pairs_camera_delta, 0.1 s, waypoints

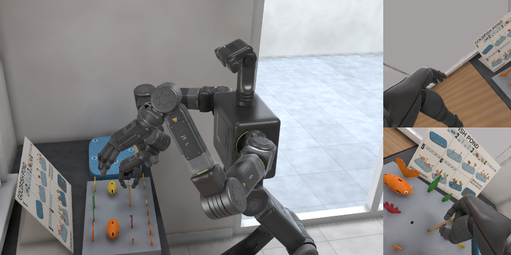R -241 225 1657, -8 89 45, -99 -2 -14, 7, tips 15 32 124, 15 64 125, 7 43 74, -10 40 66, -21 39 60. L -172 99 1124, -3 89 46, 98 -7 19, 96, tips 15 12 123, 21 -106 124, 4 -106 125, -13 -107 122, -28 -104 102. Base. Camera 1089, 3 -89 -46

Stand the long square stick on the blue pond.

R: position x=-1 y=+6 z=+3 rotation rx=-0.1 ry=+0.6 rz=+0.4 grip=-3 thumb thumb_x=+0 thumb_y=+3 thumb_z=-1 index index_x=+0 index_y=-3 index_z=-1 middle middle_x=+0 middle_y=+0 middle_z=+0 ring ring_x=+0 ring_y=+0 ring_z=+0 little little_x=+1 little_y=+0 little_z=-1 | L: position x=+0 y=+0 z=+0 rotation rx=-0.2 ry=-0.1 rz=+0.0 | base forward=+0 left=+0 turn_left=+0.0
